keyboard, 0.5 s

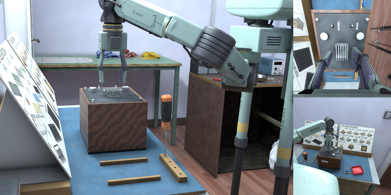R -104 213 1136, 0 100 1, 96 0 29, 56. Base. Camera 441, 1 24 97, 100 -4 0

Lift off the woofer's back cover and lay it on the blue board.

> f38 w1
